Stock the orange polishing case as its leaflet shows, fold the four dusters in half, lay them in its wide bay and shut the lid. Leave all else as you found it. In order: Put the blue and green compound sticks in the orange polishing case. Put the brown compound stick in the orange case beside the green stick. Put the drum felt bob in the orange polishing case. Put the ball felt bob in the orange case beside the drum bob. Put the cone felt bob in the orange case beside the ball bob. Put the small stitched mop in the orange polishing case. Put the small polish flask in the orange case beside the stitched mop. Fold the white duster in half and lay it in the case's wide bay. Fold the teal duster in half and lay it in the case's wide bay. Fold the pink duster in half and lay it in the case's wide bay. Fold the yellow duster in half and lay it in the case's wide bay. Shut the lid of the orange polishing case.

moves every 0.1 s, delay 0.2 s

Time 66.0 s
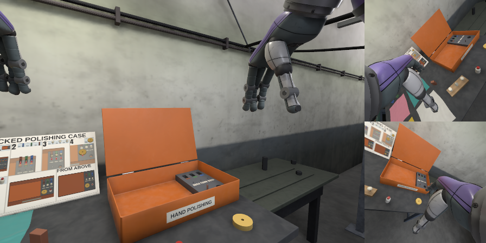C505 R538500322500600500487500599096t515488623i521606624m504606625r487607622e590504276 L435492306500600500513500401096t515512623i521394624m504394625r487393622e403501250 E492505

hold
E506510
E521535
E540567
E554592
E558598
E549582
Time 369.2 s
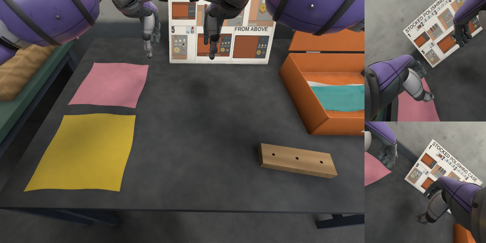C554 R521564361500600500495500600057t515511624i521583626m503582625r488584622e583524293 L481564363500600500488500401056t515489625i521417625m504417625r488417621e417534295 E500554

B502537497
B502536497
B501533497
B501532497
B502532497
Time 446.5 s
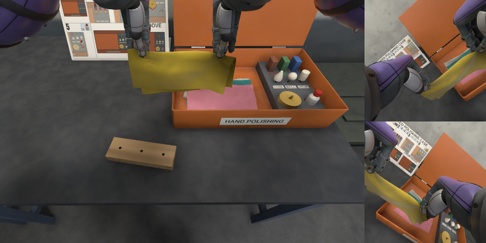C554 R521549334500600502492498600000t515533623i520546624m504544624r487546622e594522288 L481549334500600502490502400000t515464624i521451625m504452624r488454622e411532290 E500554

B501474499
B501476500
B501477500
B501479500
B501481500
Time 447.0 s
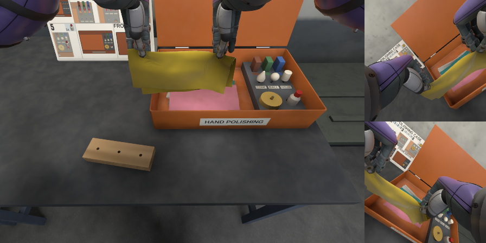C554 R521549334500600502492498600000t515533623i520546624m504544624r487546622e594522288 L481549334500600502490502400000t515464624i521451625m504452624r488454622e411532290 E500554

B501482500
B500483499
B500485499
B500487500
B501489500
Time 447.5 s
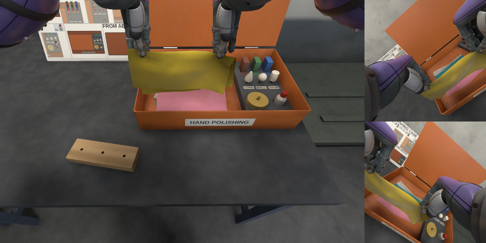C554 R521549334500600502492498600000t515533623i520546624m504544624r487546622e593522288 L480549334500600502490502400000t515464624i521451625m504452624r488454622e411532290 E500554

B501490500
B500491500
B500493500
B500496500
B500498500
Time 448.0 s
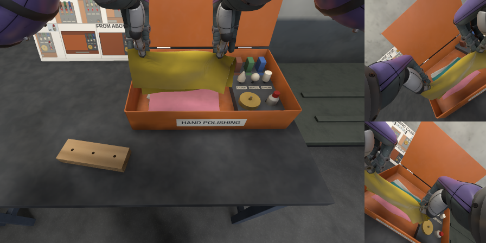C554 R521549334500600502492498600000t515533623i520546624m504544624r487546622e593522288 L480549334500600502490502400000t515464624i521451625m504452624r488454622e411532290 E500554

hold
hold
hold
hold
hold
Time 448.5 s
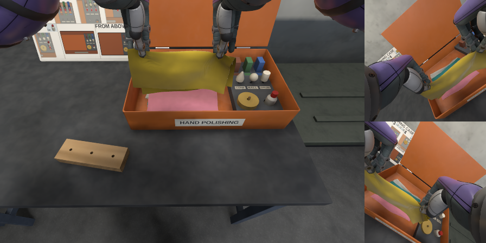C554 R521549334500600502492498600000t515533623i520546624m504544624r487546622e594522288 L481549334500600502490502400000t515464624i521451625m504452624r488454622e411532290 E500554

hold
hold
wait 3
R500505498 L500505498
R500511497 L500511497
R501516496 L501516496
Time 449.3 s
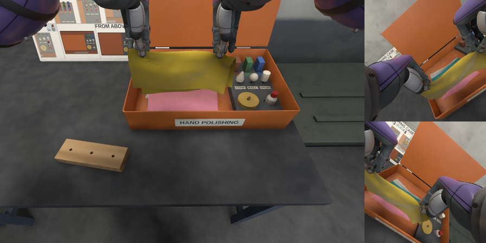C554 R521551333500600502492498600000t515533623i520546624m504544624r487546622e594522288 L480550333500600502490502400000t515464624i521451625m504452624r488454622e411532290 E500554

R501518495 L501519495
R501520495 L501520495
R501521495 L501521495
R501522496 L501521496
R500521498499500500500 L500522497499500500500
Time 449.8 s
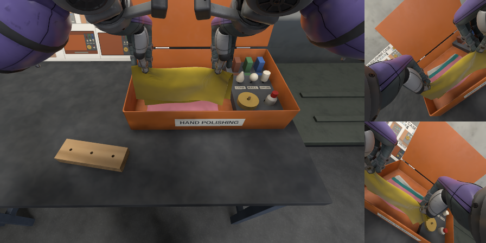C554 R522560331500600502492498600000t515533623i520546624m504544624r487546622e596528286 L481560331500600502490502400000t515464624i521451625m504452624r488454622e409538288 E500554

R500522501498500500500 L500523500498500500500
R500521503498500500500e501507499 L500521504498500500500
R501520507498500500500 L500520507497500500500
R501518510497500500500 L500518509497500500500e501504499
R500516513497500500500 L500516513498500500500
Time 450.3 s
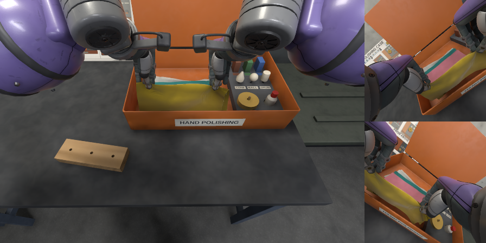C554 R522572332500600499492501600000t515533623i520546624m504544624r487546622e596533286 L481571332500600498490498400000t515464624i521451625m504452624r488454622e409544287 E500554

R499515515497500500500 L500515516498500500500
R500515517497500500500 L500515517497500500500
R500513518497500500500 L500513518497500500500
R500512518498500500500 L500512518497500500500
R500513518498500500500 L499513518497500500500
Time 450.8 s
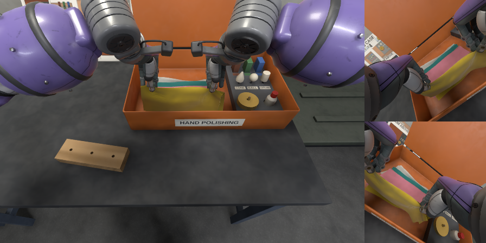C554 R522580340500600492492508599000t515533623i520546624m504544624r487546622e593537288 L481580340499600493490493401000t515464624i521451625m504452624r488454622e412546288 E500554

R500513519497500500500 L500513518498500499500
R500512519497500500500 L500512519498500500500
R500513518498500501500 L500513519498500500500
R500514517498500500500 L500514518498500500500
R500514517498500500500 L500514516497500500500
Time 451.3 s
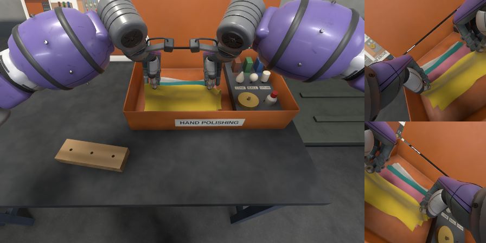C554 R522588350500599487492513599000t515533623i520546624m504544624r487546622e588540290 L481587350500599487490487401000t515464624i521451625m504452624r488454622e417548290 E500554

R500515517497500500500 L500514517497500500500
R500514516497500500500 L500515516497500500500
R500513514497500500500e488501506 L500514514497500500500
R500512512498500500500 L500512512498500500500e508499504
R500509510499500500500 L500509509499500500500
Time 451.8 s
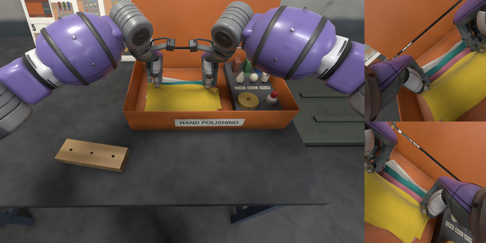C554 R522595358500598481492519598000t515534623i520546624m504544624r487546622e581542293 L481595359500598480490480402000t515464624i521451625m504452624r488454622e424550293 E500554

R500506505 L499505506
R500502501
hold
hold
hold
Rt501512496i500493497m500500499r500502500 Lt502485494i499509496m500500499r500498500
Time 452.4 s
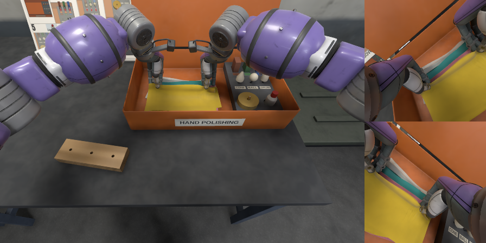C554 R522598361500598480492520598000t515534623i520546624m504544624r487546622e578542294 L481597362500598479490479403000t515464624i521451625m504452624r488454622e426549294 E500554

Rt501504499i501505501m500510501r500511501 Lt501495498i500498500m500492501r499489501
Rt500494501i501517502m500518502r499516500 Lt500507500i500485501m500487501r499484500
Rt500490501i500521502m500522502r500516500 Lt500512501i500481501m500483501r500483501
Ri500518500m500514500r501508499 Lt500513501i500483500m500487501r501491499
Ri500508499m500508499r501508500 Lt500507500i500492499m500492500r501493499
Lm500497500
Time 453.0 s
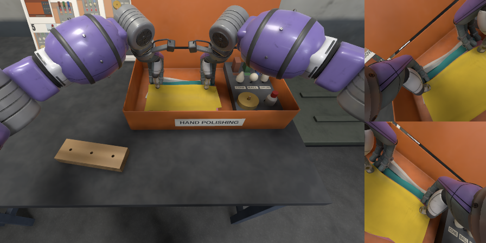C554 R522598361500598480492520598022t515527624i521564626m504564626r487563622e579542294 L481597361500598479490479403020t515471625i521435626m504436625r487436622e426549294 E500554

hold
Li500501500
hold
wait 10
R500496500 L500496499
R500492499 L500492499
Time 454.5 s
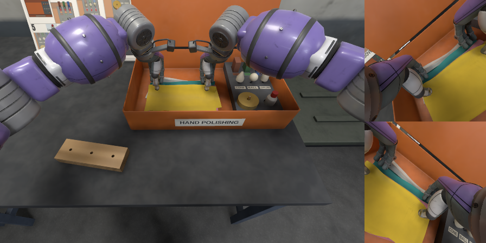C554 R522598361500598480492520598030t515524624i521569625m504569625r488569622e579542294 L481597361500598479490479403029t515475624i521432625m504431625r488431621e426549294 E500554

R500488498 L500489498
R500486496 L500488496
R500486492499500500500 L500488492499500500500
R500489488 L500489488
R500493482498500500500 L500492481498500500500
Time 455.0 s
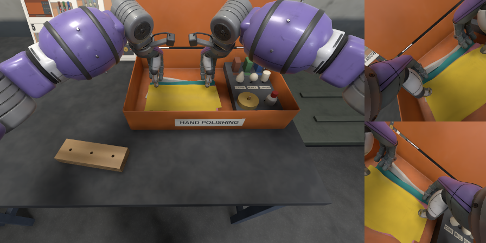C554 R522592359500598479492521598030t515524624i521569625m504569625r488570622e580540294 L481592359500598479490479403029t515475624i521432625m504431625r488431621e424547294 E500554

R500496476497500500500 L500496476497500500500
R500501475496500500500 L500502476496500500500
R499506477496500500500e508500496 L501506478496500500500
R499511479496500500500 L500510480496500500500
R499513481497500500500 L500513482497500500500
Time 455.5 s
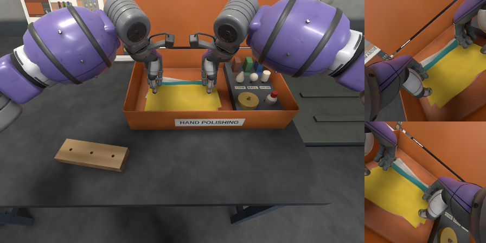C554 R522591347500597475492525596030t515524624i521569625m504569625r488570622e586540291 L481591348500597474490475404029t515475624i521432625m504431625r488431621e419549291 E500554

R500515486 L500515486498500500500
R500515493498500500500 L500515492498500500500
R499512497 L500513497
R499509499 L500509500
R500504500
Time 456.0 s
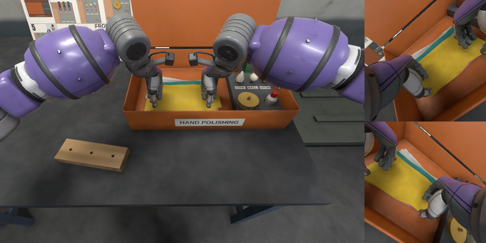C554 R521598340500596471492529595030t515524624i521569625m504569625r488570622e587543290 L481598341500596471490471405029t515475624i521432625m504431625r488431621e417553288 E500554

hold
hold
R500501500 L500502500
R500503500 L500504500
R500504500 L500504500
R500503500 L501503500e499498500
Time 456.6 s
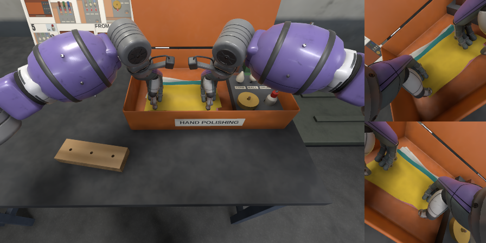C554 R521599340500596471492529595030t515524624i521569625m504569625r488570622e587544289 L481600341500596471491471405029t515475624i521432625m504431625r488431621e417553288 E500554

R500502500
hold
hold
hold
hold
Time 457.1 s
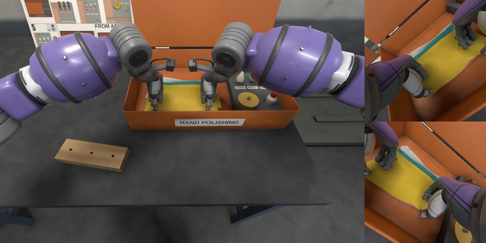C554 R521601340500596471492529595030t515524624i521569625m504569625r488569622e587545289 L481601341500596471491471405029t515475624i521432625m504431625r488431621e417553288 E500554

R500501500m500500501 L500501500
R500502500
R500502500
R500502500
L500501500
hold
Li500499500
Ri500501501m499501500
hold
hold
L500501500i500499501
Rm500502501
Rr500500499
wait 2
Rr500500501
R501502500i500502500m501502501 L501501499500499500500i500499500
R502502501500498500500 L502501498500498500500
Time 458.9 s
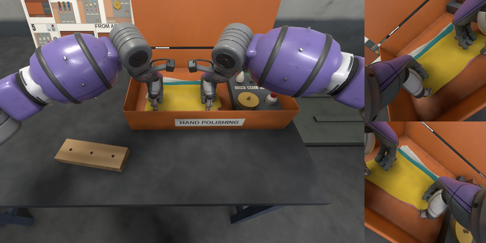C554 R521601341500596471492529595029t515524624i521568626m504568625r488569621e587545289 L481601341500596471490471405029t515475624i521432626m504431625r488431621e417553288 E500554

R503501502500497500500 L503501498500497500500
R504501503500497500500 L503501498500497500500
R504502503499496500500r500501500 L503501498500497500500
R504502503499496500500m499503500 L503500498499496500500
R504501504500497500500 L503501498499496500500
